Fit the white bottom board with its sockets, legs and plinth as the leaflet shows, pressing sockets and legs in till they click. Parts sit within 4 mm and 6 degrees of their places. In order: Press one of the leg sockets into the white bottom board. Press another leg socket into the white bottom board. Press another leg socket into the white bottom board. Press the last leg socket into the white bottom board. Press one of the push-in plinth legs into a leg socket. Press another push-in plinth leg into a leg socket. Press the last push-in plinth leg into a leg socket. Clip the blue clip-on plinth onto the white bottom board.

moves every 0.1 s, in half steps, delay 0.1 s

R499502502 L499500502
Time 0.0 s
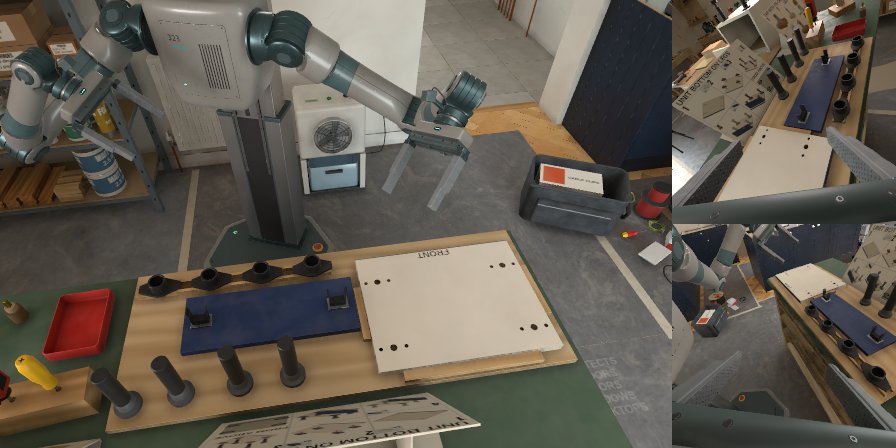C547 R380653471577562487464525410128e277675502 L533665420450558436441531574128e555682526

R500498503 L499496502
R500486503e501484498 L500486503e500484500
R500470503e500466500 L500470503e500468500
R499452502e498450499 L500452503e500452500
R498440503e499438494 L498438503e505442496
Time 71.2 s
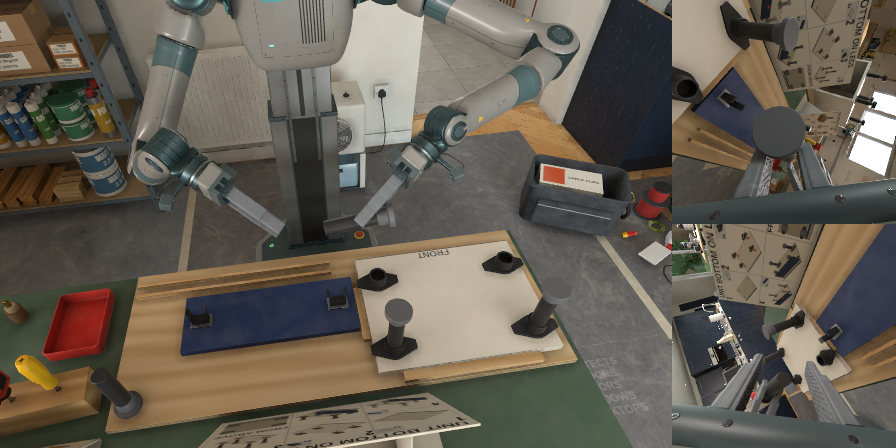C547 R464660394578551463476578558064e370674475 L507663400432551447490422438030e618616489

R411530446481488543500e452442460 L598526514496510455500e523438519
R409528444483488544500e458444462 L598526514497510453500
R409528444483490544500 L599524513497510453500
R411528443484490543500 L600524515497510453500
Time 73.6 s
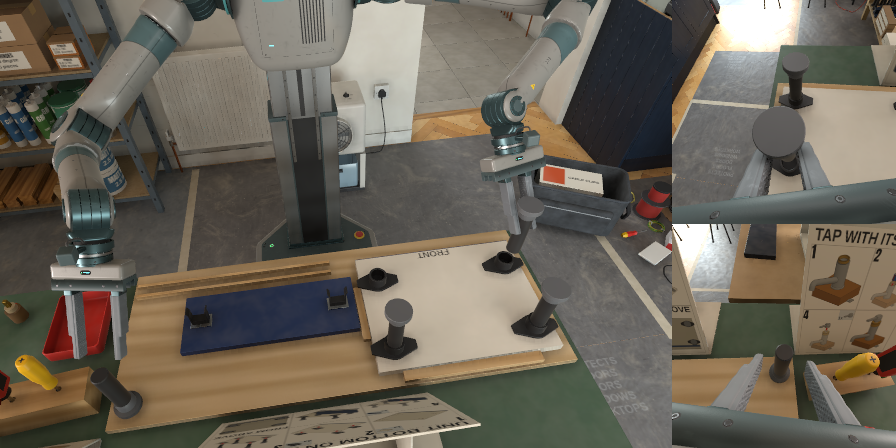C547 R386682341497578437400500505064e349642458 L597681409521581445407499464030e631597510

hold
hold
R500502500 L498502503
R500506497 L496506505
R501518488 L497518508
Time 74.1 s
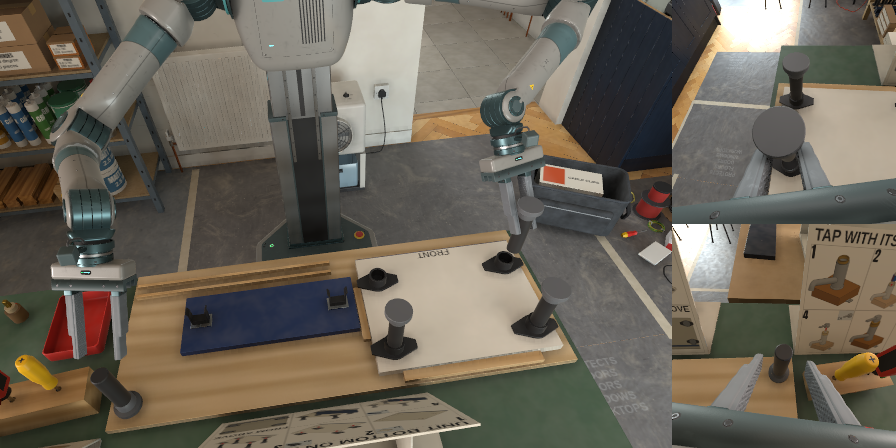C547 R385682341496578437400500505064e349642458 L597681409522580445407500464030e631597510

R501532478 L495530511
R501544468 L495542514502500501500
R500552466 L495546514
R499546467 L497546510e495510489
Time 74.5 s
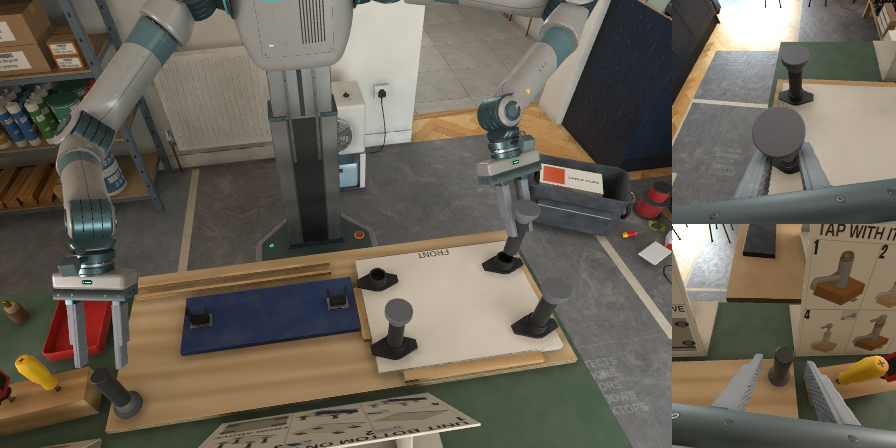C547 R386687337497578437400500505064e353643456 L597686411521581445407500464030e631599509

R500536476 L497542508
R498520486 L498538503
R499510494498500499460 L498538503
R498504499498500499460 L498540503
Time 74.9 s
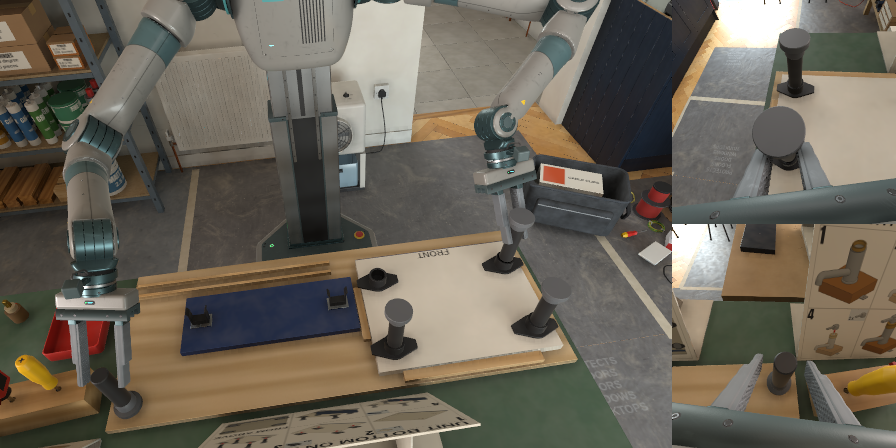C547 R385693333497578437400500505064e356644454 L596693412521581445407500464030e630601507

R497502500500500500460 L499542502
R499502502500500500490 L499538502
R499502502500500500490 L499532502
R500502500500500500490
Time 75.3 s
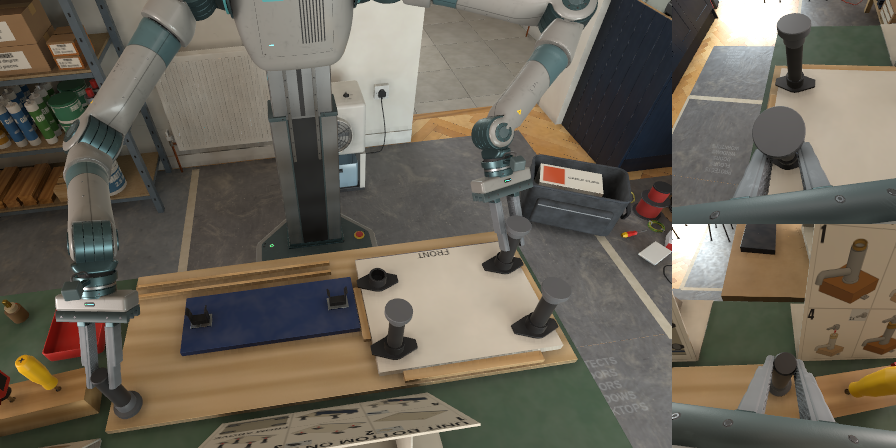C547 R385693332497578437400500505030e357644454 L596698412522581445407500464030e629603506

L500526503
L500518503
L500508503
L499502502
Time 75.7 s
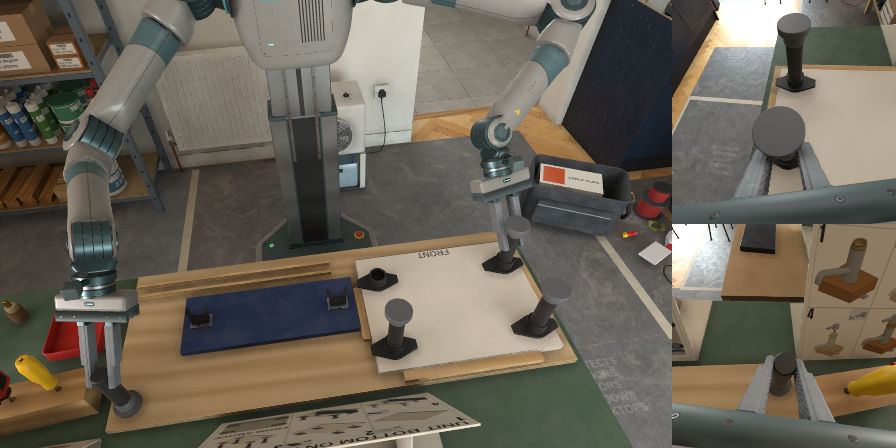C547 R385693333497578437400500505030e357644454 L596698412522580445407500464030e629604506

L499496502
L499494502
hold
hold
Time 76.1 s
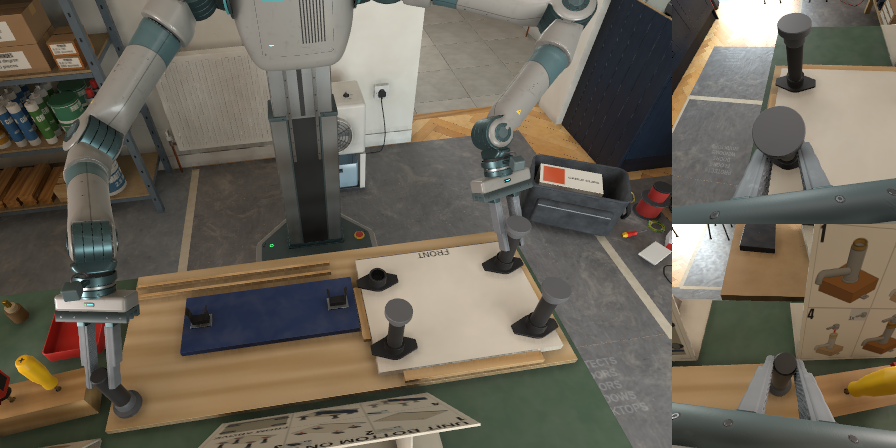C547 R385693332497578437400500505030e357644454 L596698412522581445407500464030e629604506

hold
R499498502 L499494502500500500540
R499492502 L499494502500500500540
R504480505500502497500 L498498506502500501539
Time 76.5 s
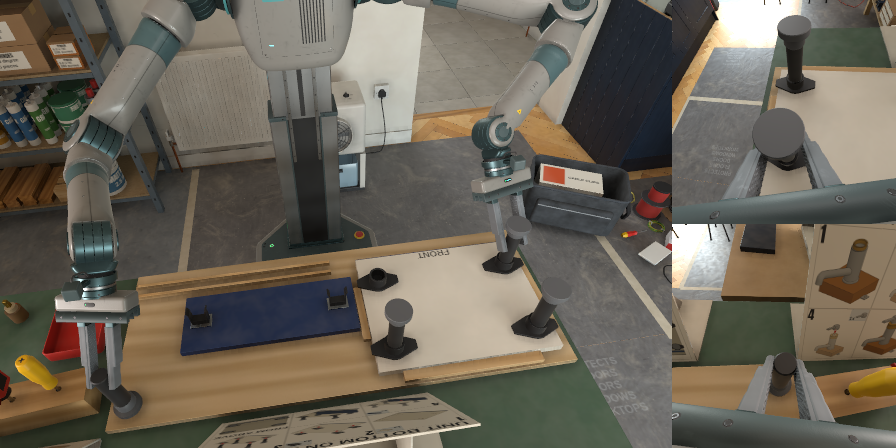C547 R385693332497578437400500505030e357644454 L596697412522580444407500464070e630603507

R510466510502502494500
R528462523505504486500e498498499 L496492509
R546462536508506479500 L493480517
R565470550511508471500 L485458531500500503500
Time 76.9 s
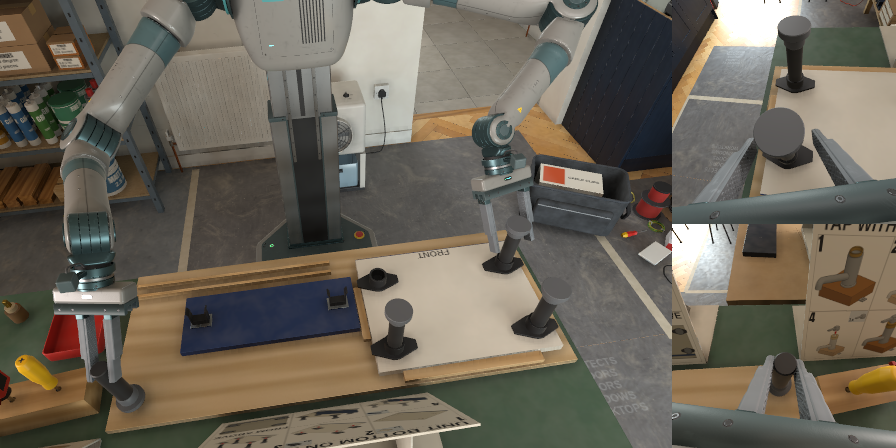C547 R388688334499579438400505507030e356643454 L596697412521581445407500464084e630603507

R576474555515508466500 L473444544500498507500
R584478561516510465500 L453440555502496518500
R586480562517510463500 L435446556502494528500
R586482562515510462500 L418454549505492538500
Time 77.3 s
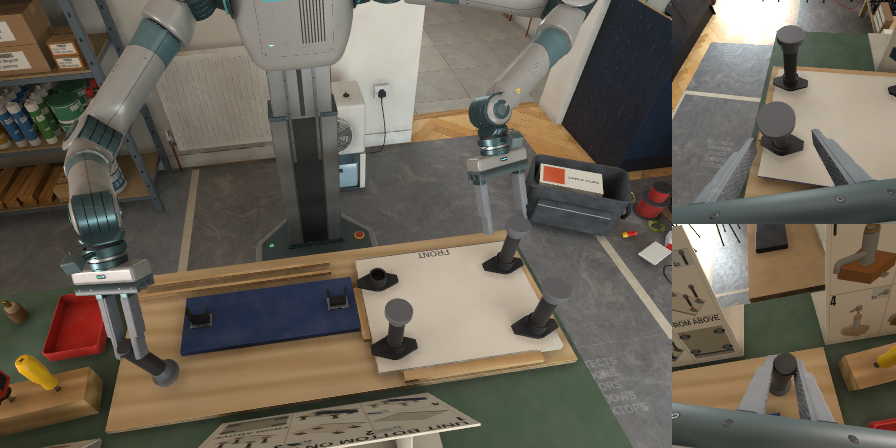C547 R403683345514583445404525514030e356646455 L589686421515583446408492462084e633599515

R586480562516510460500 L404458534506490544500
R586480562516510460500 L396456518506490546500e501482498
R586478562516510460500 L389456506505490548500e496486485
R587478560515508462500 L387454500505490548500e497486480
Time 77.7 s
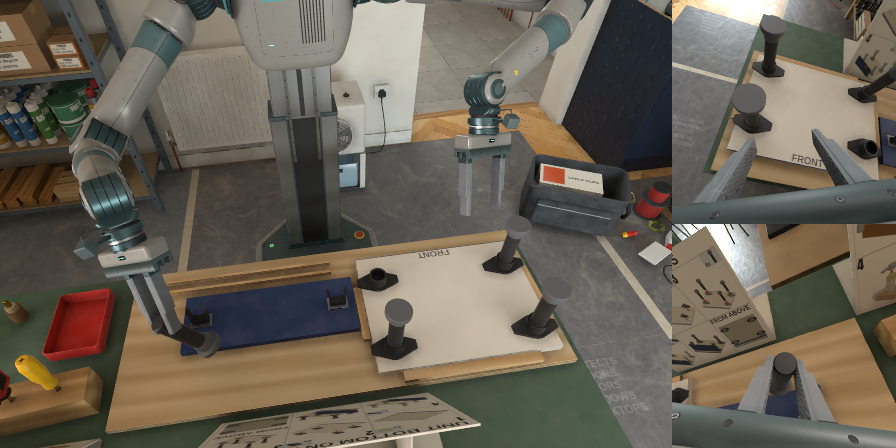C547 R418679355529582451414545523030e357649458 L573679425496586448415470456084e633596516

R587478560515508462500 L386452497505490548500
R587476560515510462500 L389452496505488548500
R584476561516510460500e524538518 L389450496505488548500
R586476562516510460500 L388450498504490550500
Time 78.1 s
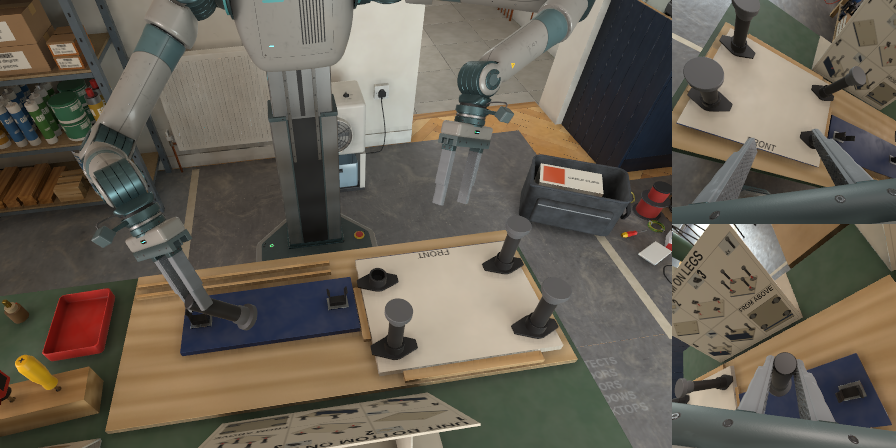C547 R431676363543579456425559532030e359653459 L556672424479584450428452450084e632596513

R586476562516510460500 L386448497504490550500
R584474561515510462500 L389450496504490550500
R585474559515510462500 L389448496504490550500
R584474558515510462500 L391448493505490548500
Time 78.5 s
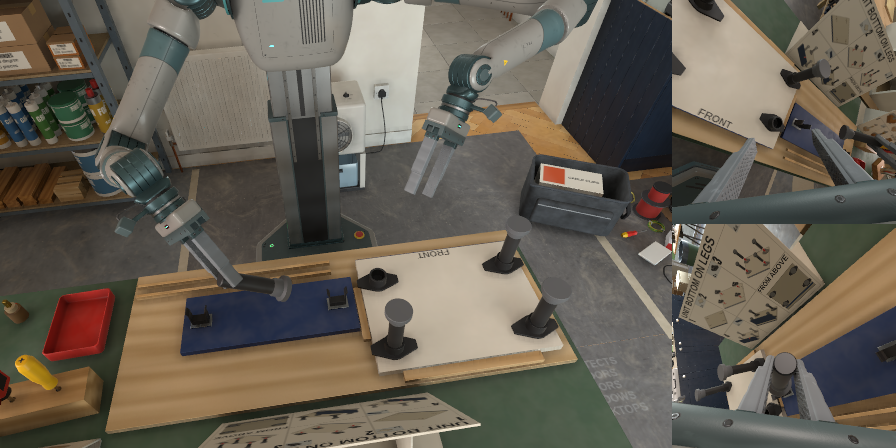C547 R447671375559570460445571543030e364662464 L535662423457575450450434444084e631597508

R585474559515508462500e542548528 L394448490505490548500
R584472561515508462500e545550533 L399452476505490548500
R584472561515510462500e550552536 L408456460504490550500
R583472560515510462500e552552537 L414470448504490550500
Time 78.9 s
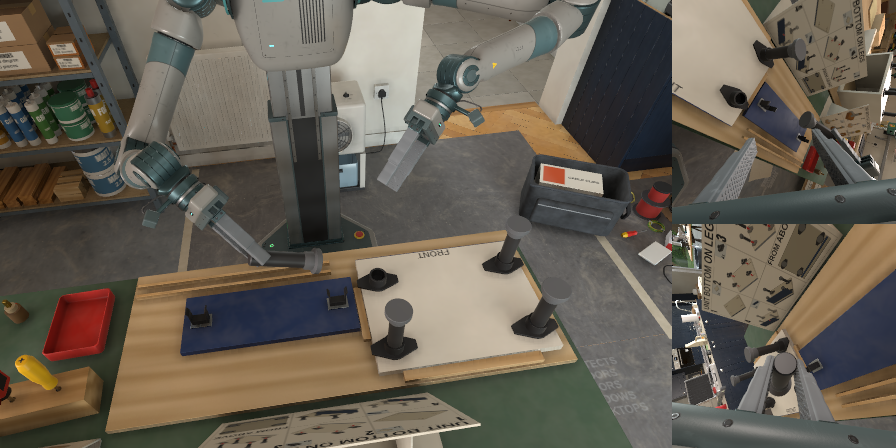C547 R460666383570560462462577551030e369668468 L520654420443564449471426440084e628600503

R582472557515510462500 L419486441504490550500
R579474555515510462500 L422506441503490547500
R571474552513508465500 L423518442501490543500
R556480543510506473500 L424530445501492533500
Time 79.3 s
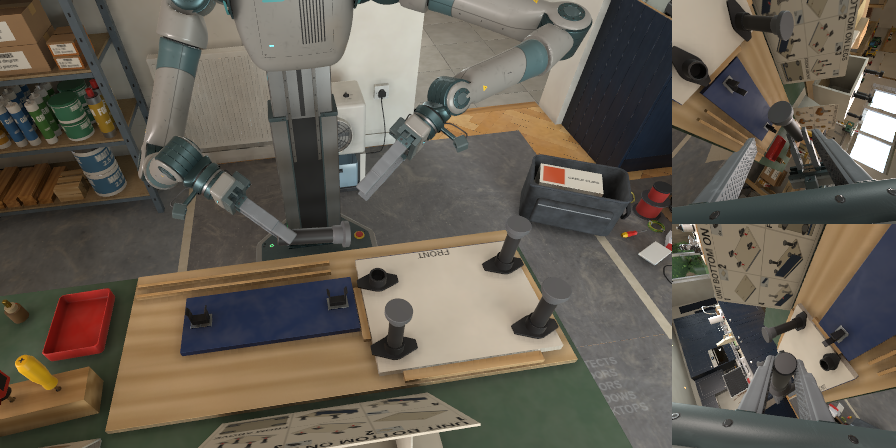C547 R474662392580547462482578560030e378677474 L506652410430547447496423437084e623608494

R536486529506504482500 L427532447501494523500
R518494516503502490500 L435532453
R507498507502500494500 L445530460
L463522473
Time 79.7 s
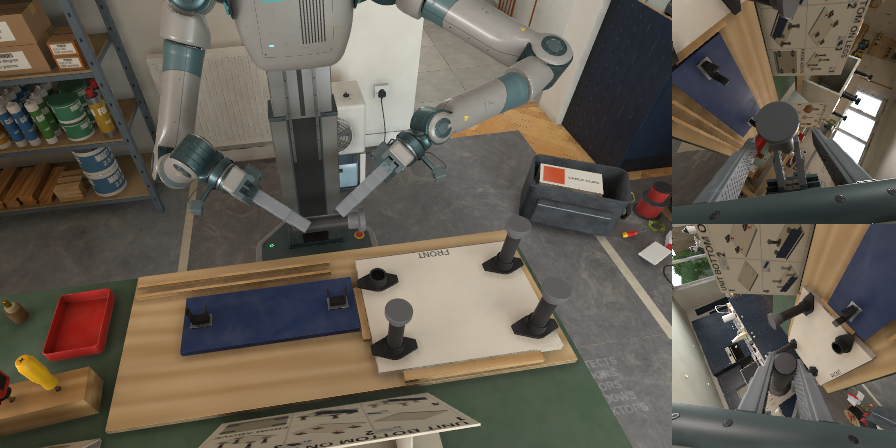C547 R480660397583540462492577563030e384682479 L493657400426538445508424436084e613624485

L478514486
L491506496
L496502499
R499500502
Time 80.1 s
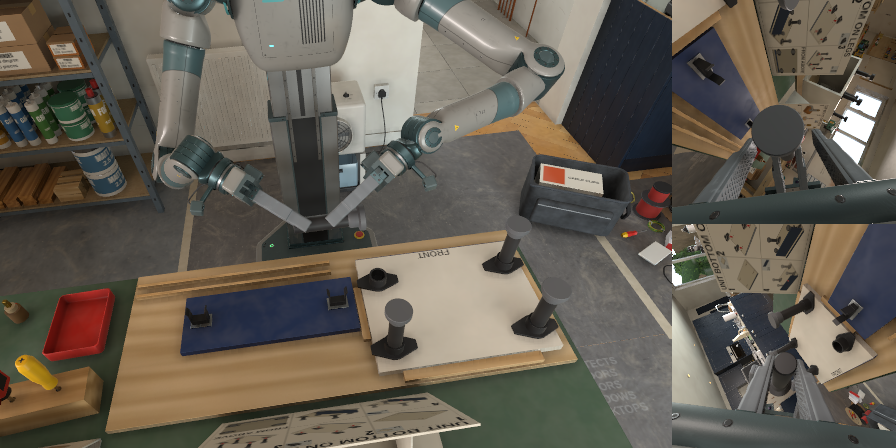C547 R480660397584540462492577564030e384682479 L490659398426538445508424436084e610627482

hold
hold
hold
L499500502500500500460
L499500502500500500460
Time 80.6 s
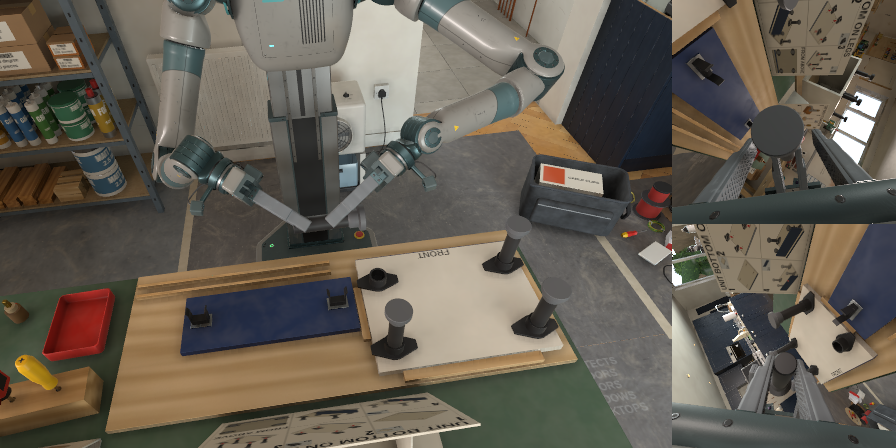C547 R480660397584540462492577563030e384682479 L490659398426538445508423436081e610627482

L499500502500500500460
L500500503500500500460
L500500503500500500470
hold
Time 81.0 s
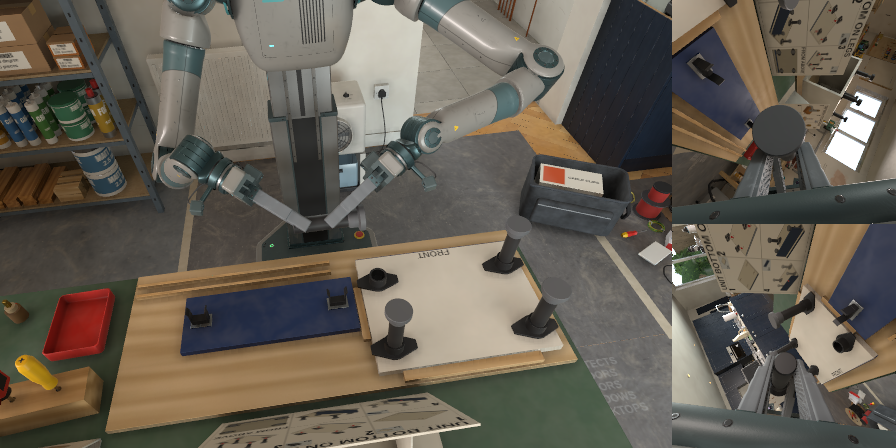C547 R480659397584540462492577563030e384682479 L490659398426539445508424436030e610627482

R499502502500500500534 L499500502
hold
hold
hold
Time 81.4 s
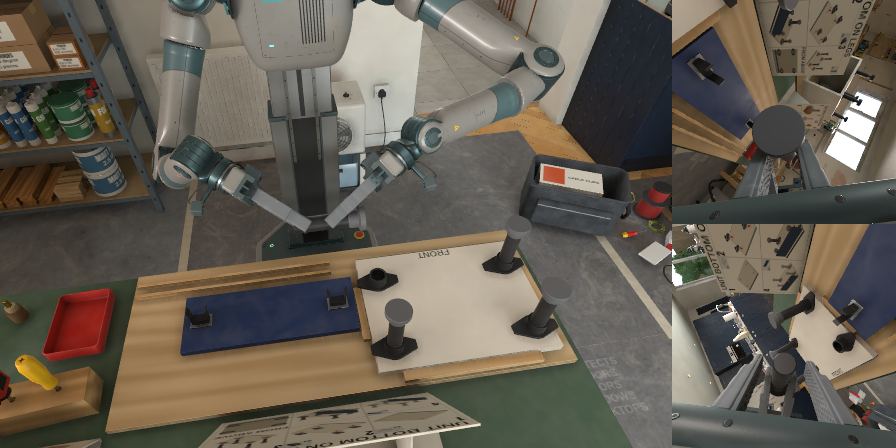C547 R480660397584540462493577564064e384682479 L490659398426539445508424436030e610626482

R496500505 L500500503
R494498505 L505500504
R483496510499500502500 L515502506498500499500
R468492514496500505500e478496504 L525504506497502493500
R453498518492498511500e462490505 L531510508495506486500
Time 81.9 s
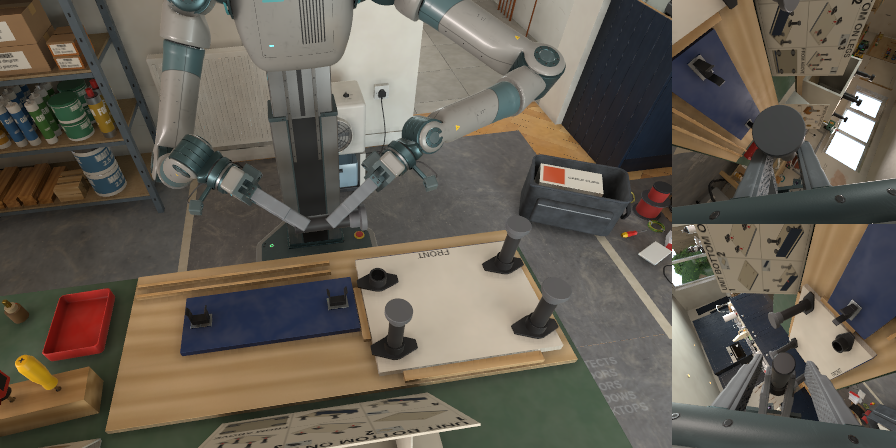C547 R479659397583540462492577563064e383682480 L491659398426539445508424436030e611626483

R442510515489494519500e450482501 L530514507493510475500
R439524510485492528512e442476498 L525520506489514467500
R439536503481490533500 L521522505488516462500e499424470
R443542501479490536500 L519524504489518460500e496424468
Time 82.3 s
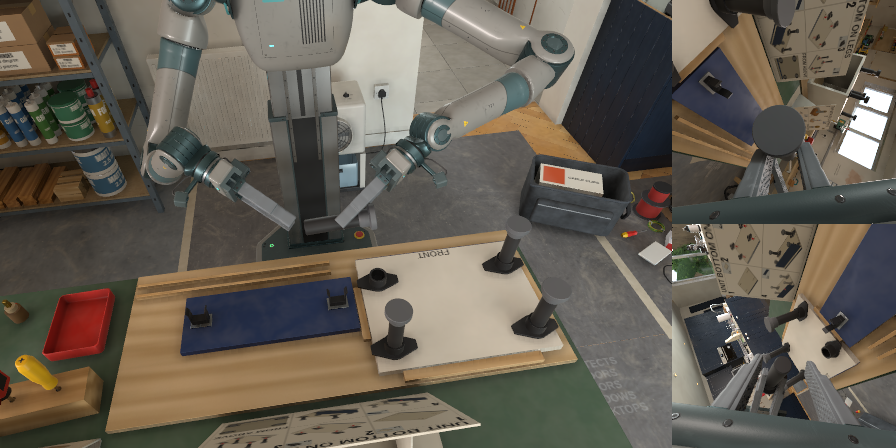C547 R471660399580546461483579558070e375680481 L496661399428545446496421439030e613618482

R444546499476488540500 L519522504489518460500e492428467
R442544498476490540500 L519522504488518459500
R442544498476490540500 L519524504488518459500
R442544498476490540500 L519524504489516457500
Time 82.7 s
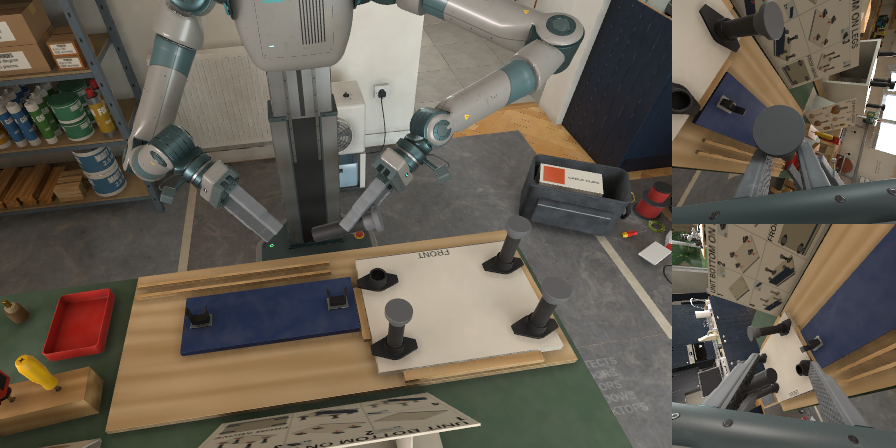C547 R461667399571557459462580546076e366675480 L499665399435557450472420447030e613607478

R444544496476488540500 L519522504489516457500
R442544495476488540500 L519522504488516459500
R442544495476490540500e463480510 L519522504488518459500
R441544497476490540500e467482515 L520522502488518459500
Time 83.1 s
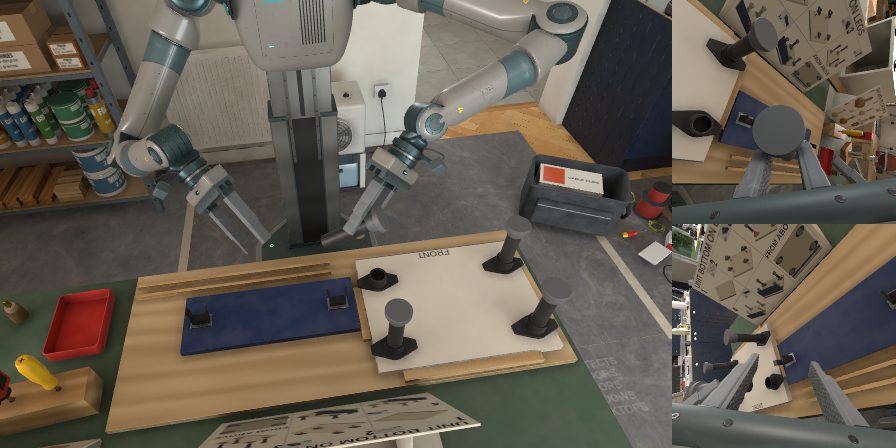C547 R451675398559566455441574532076e358671481 L503669400445568451448427456030e610600473

R442544498477490538500 L520520502488518459500
R441542497477490538500 L520520502488516459500
R444542496476490540500 L520520502488516459500
R442540495476490540500 L520520502488516459500
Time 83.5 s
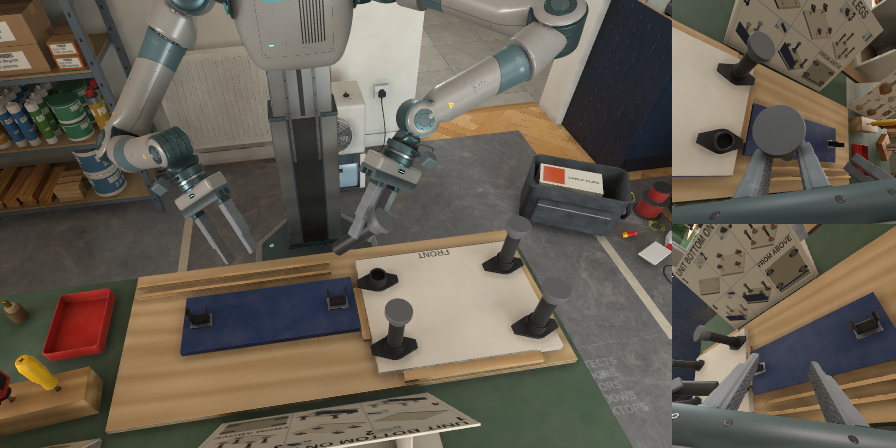C547 R440683397545572447422561517076e350667484 L507673400459577451426441469030e605593468

R444540496476490540500 L522518501488518459500
R442540495476490540500e472490522 L522520501489518460500
R444540496476490540500e475494524 L522518501488518459500
R444540496476490540500e477494525 L520518502488516459500
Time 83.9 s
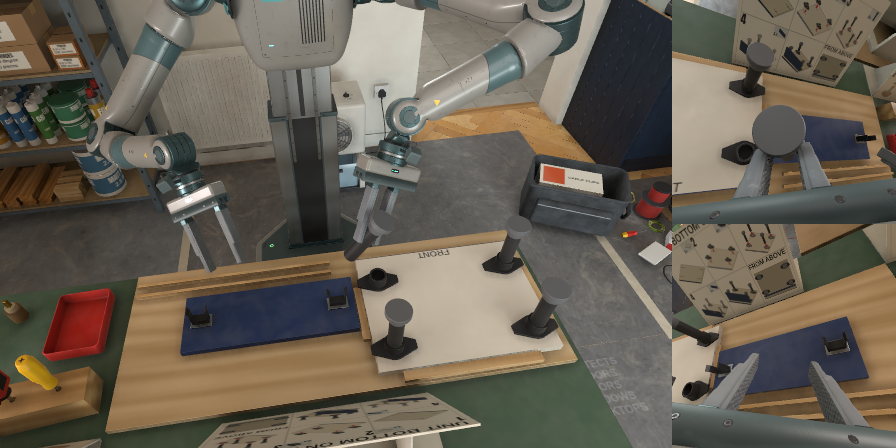C547 R430690396531573440409542504076e346665488 L510676399473581449411458482030e601589463

R444538496476490540500e477494525 L522516501488516459500
R442538495476490540500e477494528 L522516501488516459500
R444538496477490538500e477496528 L522518501489516460500
R449532495478490534500e481496526 L519516501489516465500
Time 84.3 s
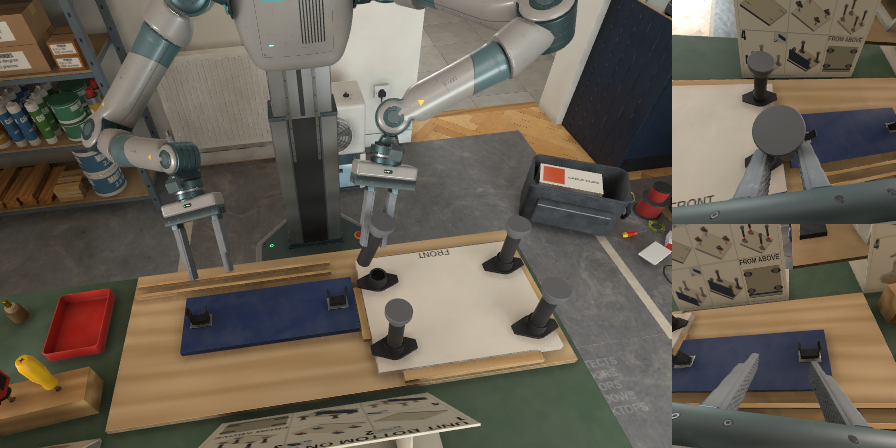C547 R422695395520571432403523495076e342664491 L513679399485583445403477492030e596587460

R455530497481492530500 L517512500491514469500
R468520497485494524500 L514508501493510475500
R480514500491496516500 L509506501495506484500
R490508500
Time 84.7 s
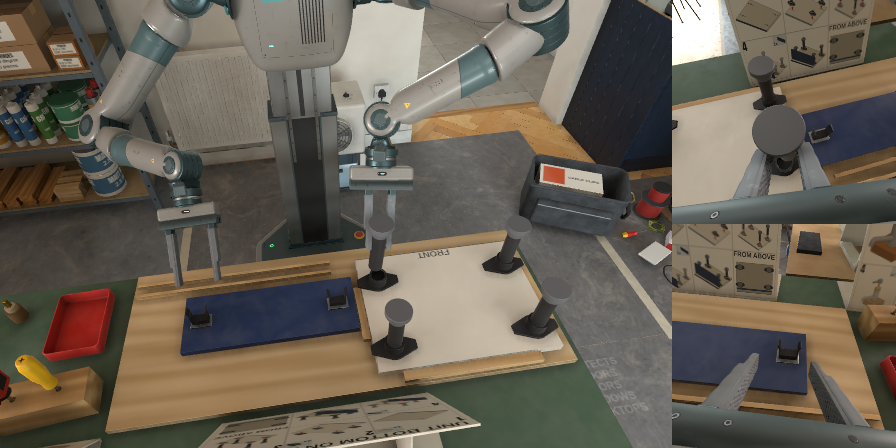C547 R414700394511565425401504489076e340664496 L516681399496581442400496501030e591586456

hold
hold
hold
R500502500 L500504503
R501506496 L501508506
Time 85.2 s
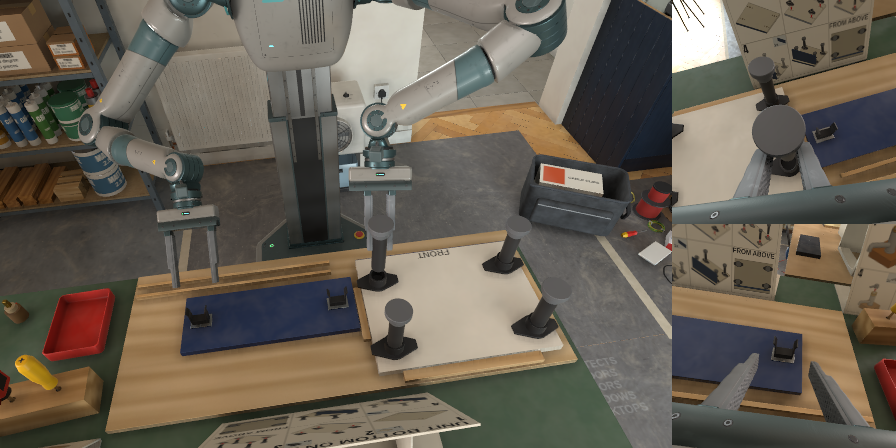C547 R413701394509564424401500488076e339663496 L517681399498580441400500502030e590586455

R503514485 L501518508
R505524472 L503530512
R506538457 L504542515
R509546447 L504548515
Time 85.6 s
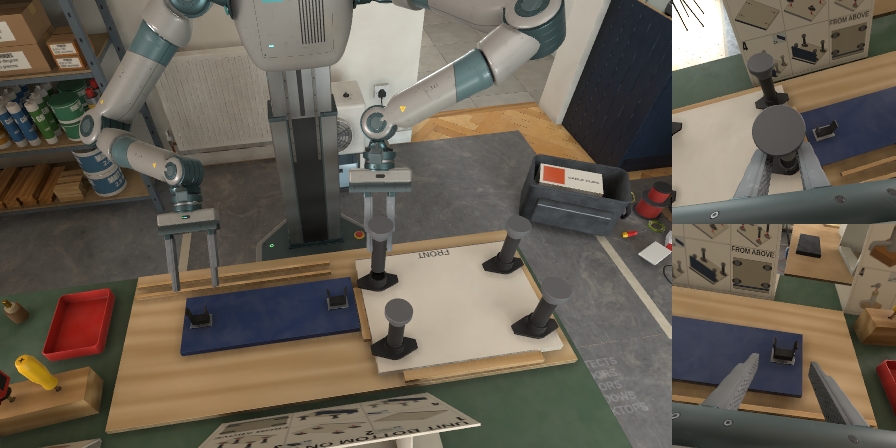C547 R413703391509564424401500488076e340664495 L517684400498580441400500502030e590588455

R507550446 L502546511501500498500
R507544449 L501540508
R505536462 L501538506
R504522474 L499538504
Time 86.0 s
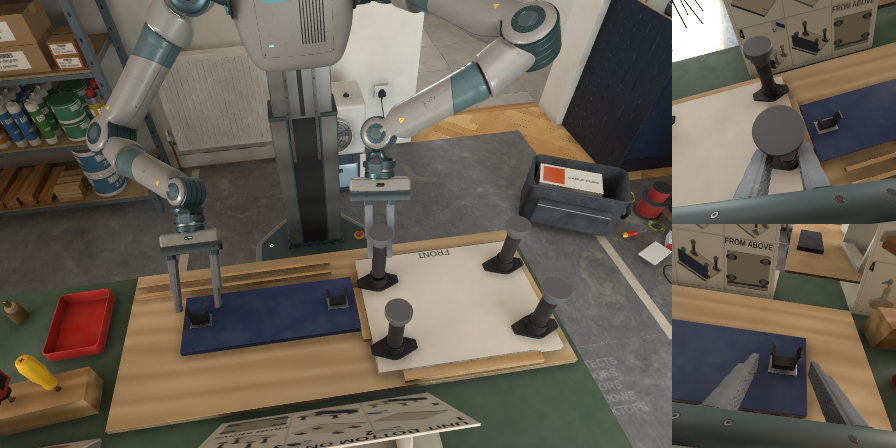C547 R414711382509565424401500488076e346667491 L517691402499581441400500502030e590594455

L500540503
R501506496497500500460 L500542503
R500502500499500502460 L500538503
R499502502500500500460 L500532503
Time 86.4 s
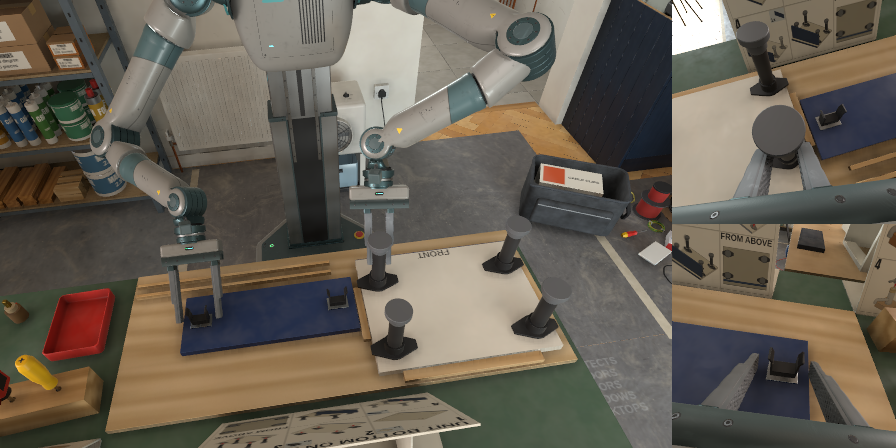C547 R415714378509564424401500488067e348668489 L517698402499581441400500502030e589599455

R500502503500500500462 L502528501
R500502500 L502526501
L502518501
L502510501
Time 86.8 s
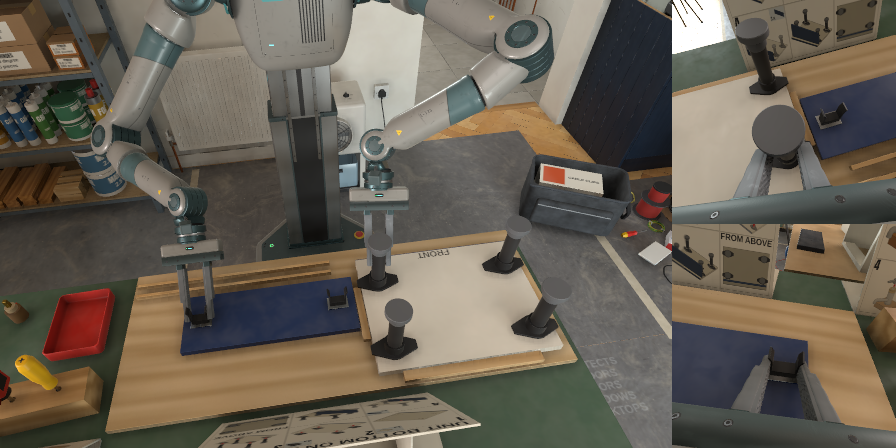C547 R415714378509564424401500488038e348668489 L517698402499580440400500502030e589600455

L502502501
L502498501
L502496501
hold
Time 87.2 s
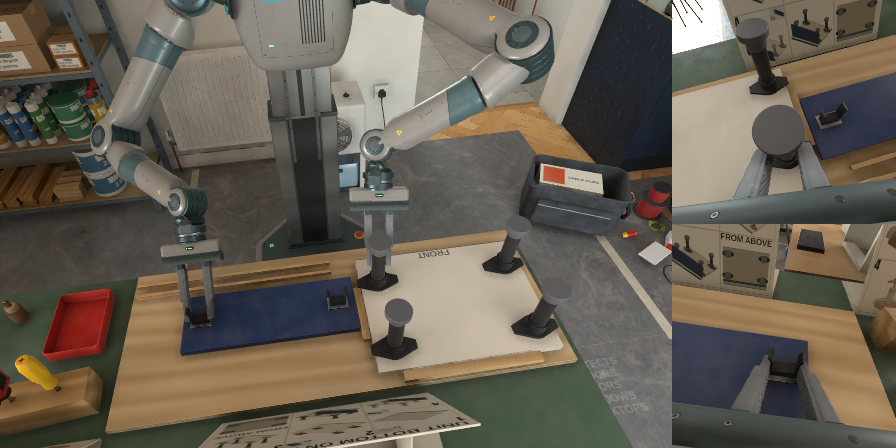C547 R415714378509564424401500488039e348668489 L517698402499580441400500502030e589600455

hold
R500500500502500501500 L499496502500500500534
R500498500504500501500
R500496497509500501500 L500494503
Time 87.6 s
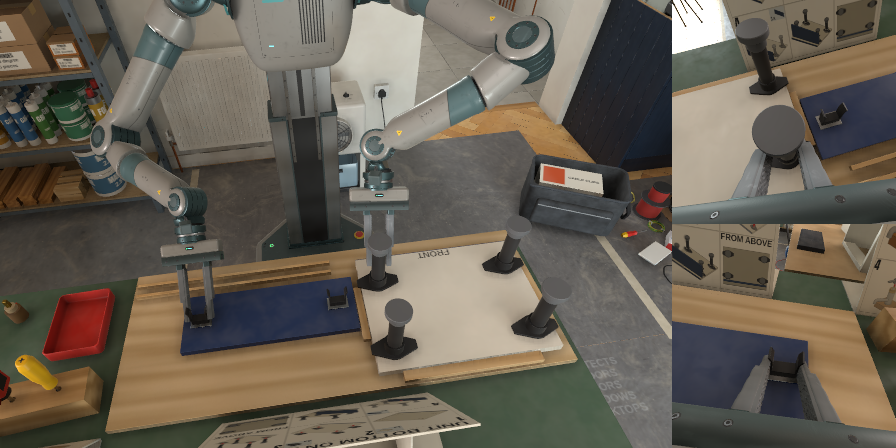C547 R415714378509564424401500488039e348668489 L517698402499580440400500502063e589600455

R501494496515500503500 L501492508
R501490496518500503500 L502476521
R501490496519500504500 L501460533500500503500
R501490496519500504500e511486464 L498450550501496508500e524468515
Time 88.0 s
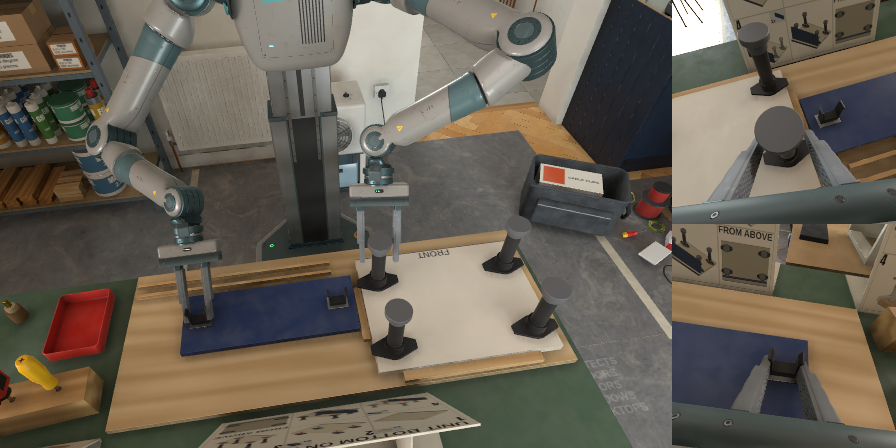C547 R415713377509570429401500487039e348665485 L517695403499580441400500502064e590598455

R501490496519502504500e514486463 L493454561501490516480
R501490496519502504500 L481468560502484524500
R501490496519502504500 L465488549503478534500
R502490494518502503500 L447502529502476538500
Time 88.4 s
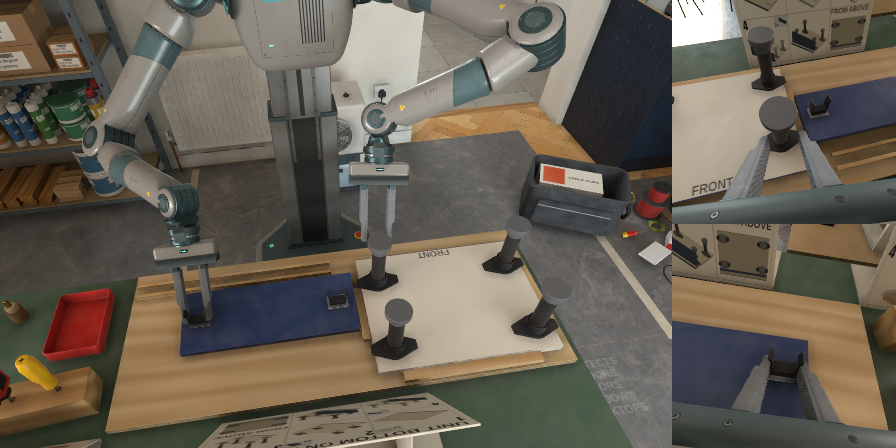C547 R415711376508579439401500487039e350662477 L515688414493581441401487494044e595597459

R502490494518502503500 L432510512502474541500
R500490493518500503500 L421512500502474541500
R500490493519500504500 L417514495502474541500
R500490493519502504500 L416512494501474543500
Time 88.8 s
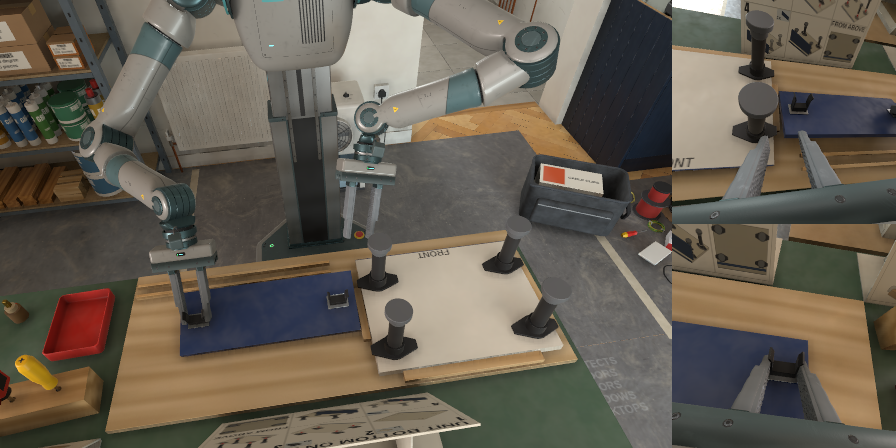C547 R415709375507585448401500487039e352659471 L502689414483579441409465479044e593607459

R502490494519502504500 L417512492501474543500
R502492494519502504500 L417512492501474543500
R502492494519502504500 L417512492501474543500
R501492491519502504500 L417512492501474543500e460574501
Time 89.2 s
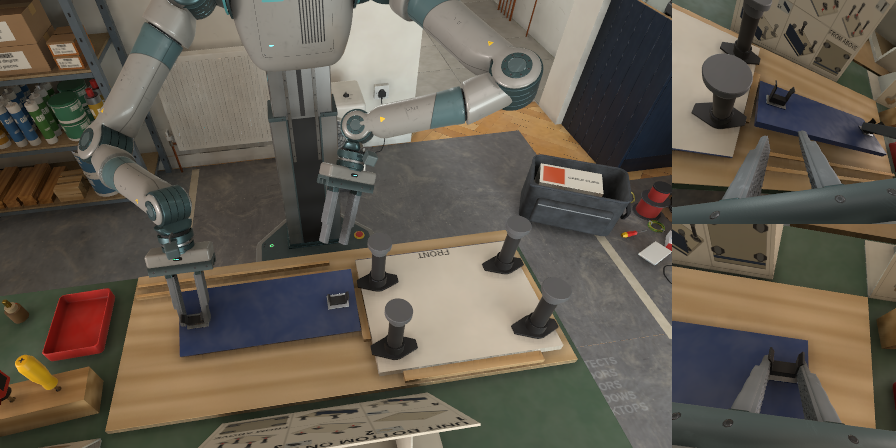C547 R415708373506590456401500487039e354657466 L490691413475575439422447466044e589617458

R501492491519502504500 L417510492501474543500e458576504
R501492491518502503500 L418510490502474541500
R501492491518502503500 L418510490502474541500
R501494491518502503500 L419510489501472543500
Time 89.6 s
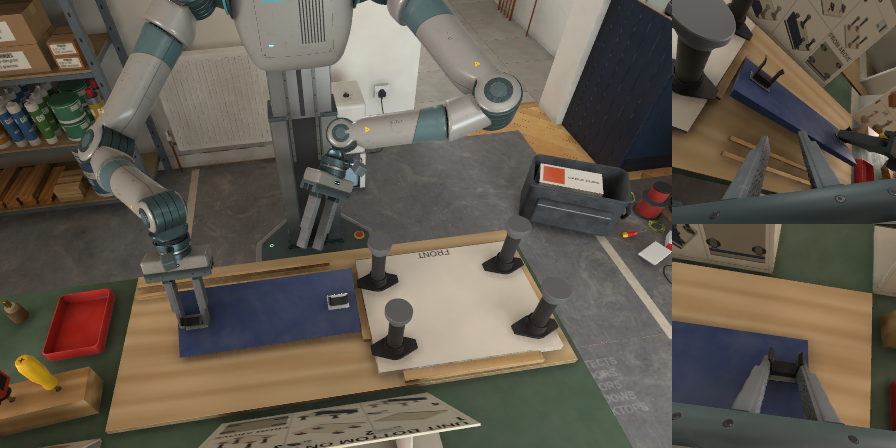C547 R415707372504595468401500487039e359653459 L474693411466568435447429453044e580633459

R501494491518502503500 L421510487501472543500
R502494494513502502500 L422510481501472543500
R502496497509502501500 L426508473501474543500
L427508467500474542500e442570522
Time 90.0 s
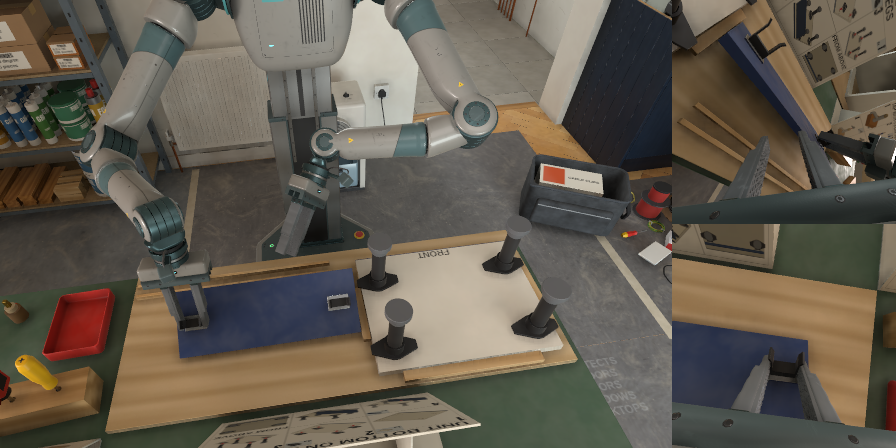C547 R416706370503597476401500487039e363650454 L460695407461560430474420446044e570648463

L433508464501474540500
L440508467500478537500
L452506470499480532500
L467504481499486522500
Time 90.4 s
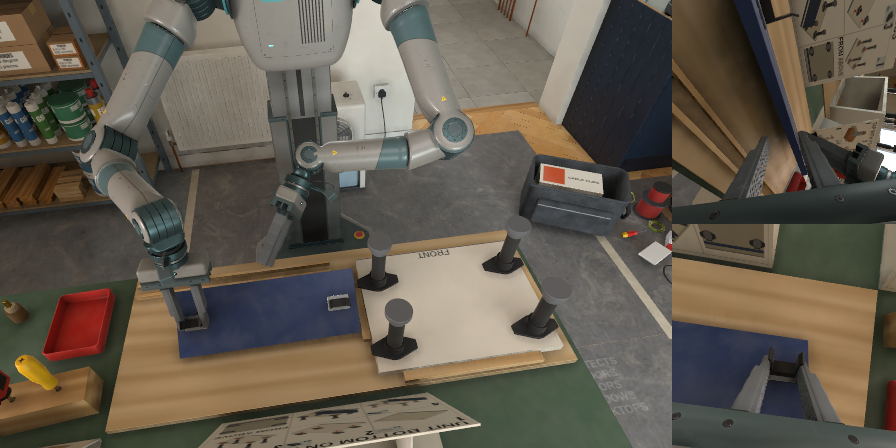C547 R416706370503597477401500487039e364650454 L451696402459553426497418443044e563656466

L480502490501492513500
hold
hold
L500500500499500502500
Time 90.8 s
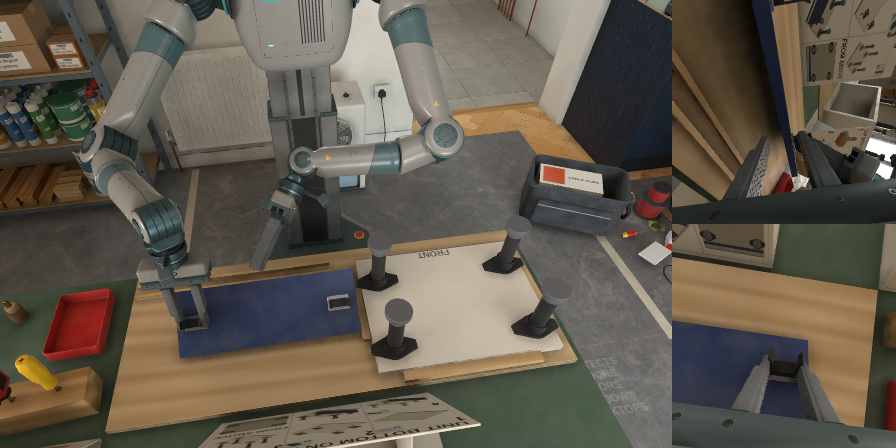C547 R416706370503597477401500487039e364650454 L447696400459550424506418443044e558661468

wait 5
L503502502
hold
hold
hold
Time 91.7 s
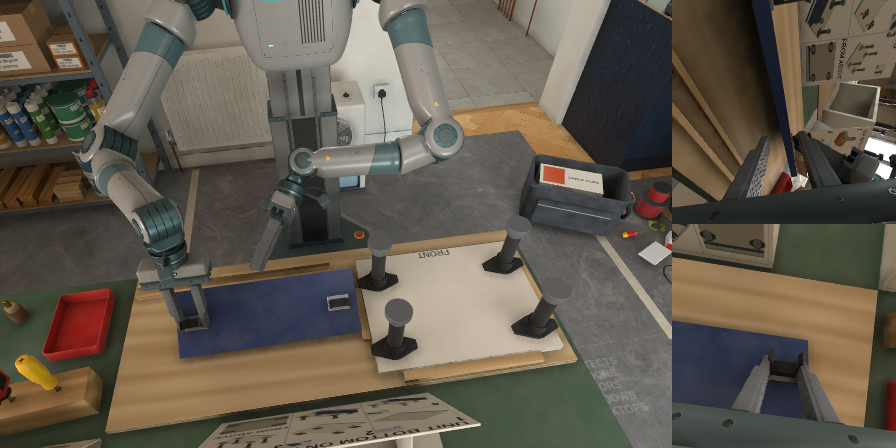C547 R416706370503597477401500487039e364650454 L447696399459550424507418443044e558661468

L502504497
L502508487500498500500
L505520466
L507532449502498501500
L510546431
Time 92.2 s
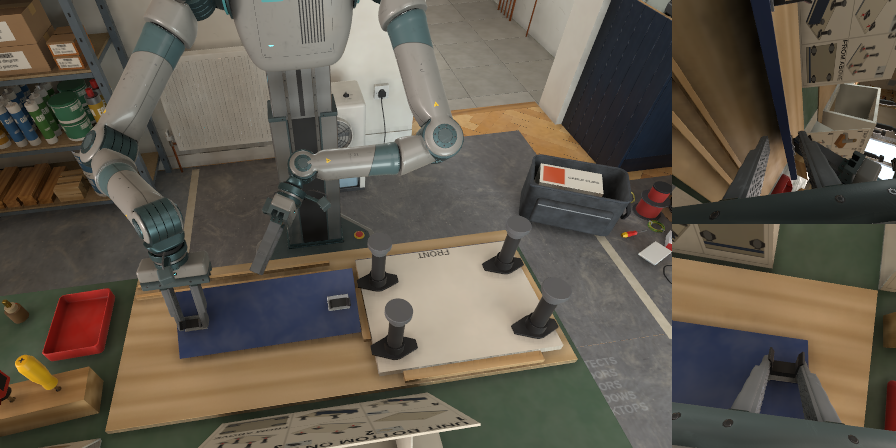C547 R416706370503597477401500487039e364650454 L447698396460550423507418443044e557661468

L513556421
L513556423e477492484
L511548434
L508534454
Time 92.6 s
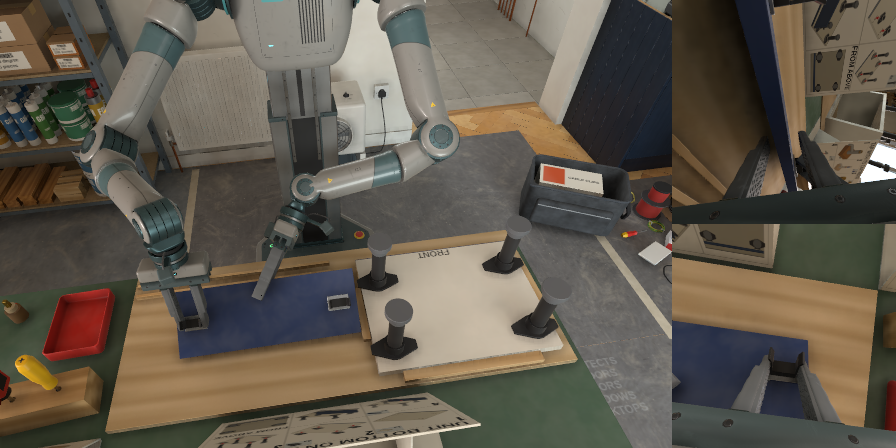C547 R416706370503597477401500487039e364650454 L449706384460550424508419442044e554661466

L507522473
hold
hold
hold
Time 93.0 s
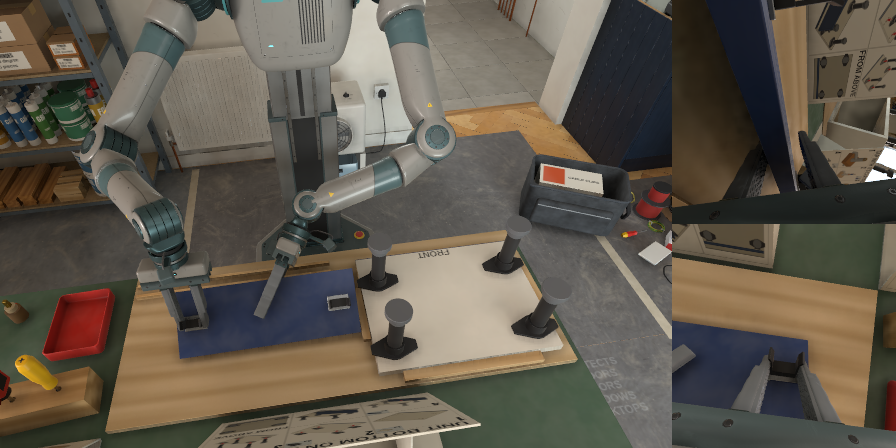C547 R416706370503597477401500487039e364650454 L450711378459550424508419442044e552660465

L500500503500500500460
L500500503500500500460
L502500501500500500468
hold
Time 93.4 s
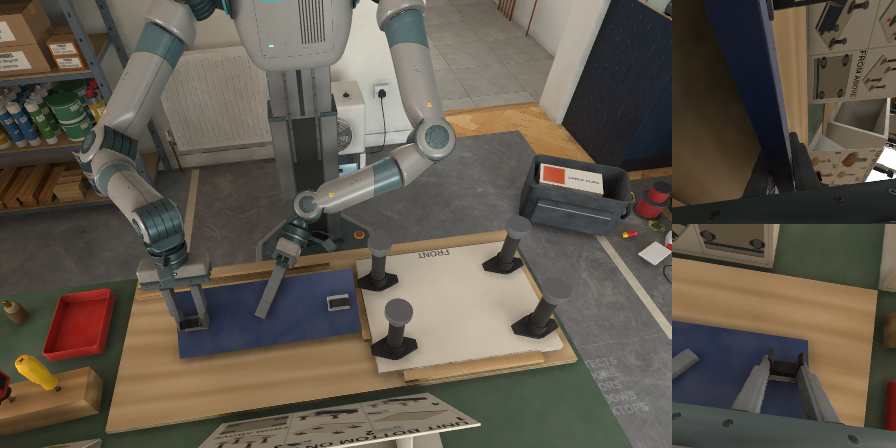C547 R416706370503597477401500487039e364650454 L450711378459550424508419442016e552660465

hold
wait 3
R500498503502502501537
hold
L500502503
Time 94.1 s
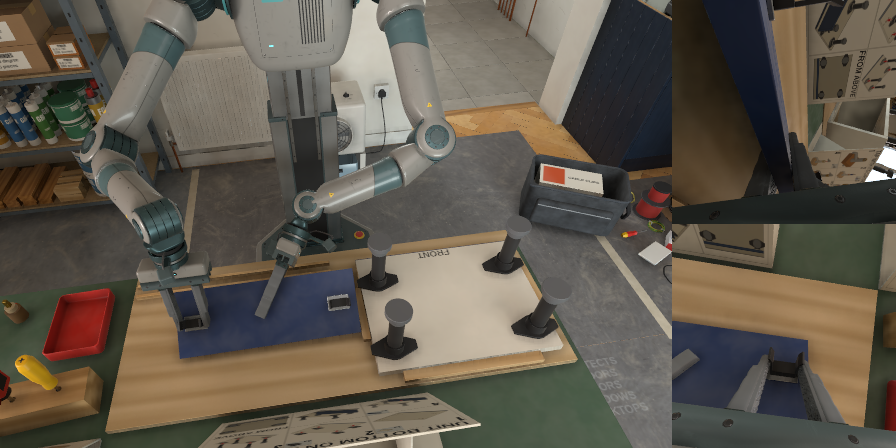C547 R416705370503597477401500487074e364650453 L450711378460550423508418443016e552660465

R500502503500500500500
R500498503
R500494503
R500476507 L500500503
